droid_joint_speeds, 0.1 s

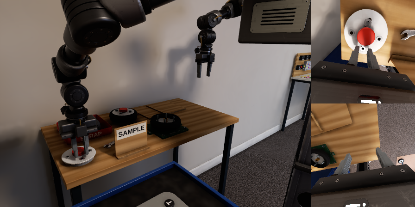R joints 95 44 -116 118 -68 -7 -3, 440 -299 1066, 0 0 -100, -26 -96 0, 70. L joints 64 45 -99 63 -57 -4 91, 521 455 886, 1 0 -100, -31 -95 0, 23. Torso joints 946. Base. Camera -46 770 1255, 59 -75 -30, -79 -62 1

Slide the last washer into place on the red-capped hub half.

[-0.01, 0.00, 0.00, -0.05, 0.01, 0.02, -0.04, 0.36, 0.08, -0.37, 0.02, -0.69, -0.08, 0.22, -0.07, 0.75, 0.000, 0.000, 0.000, 0.00]
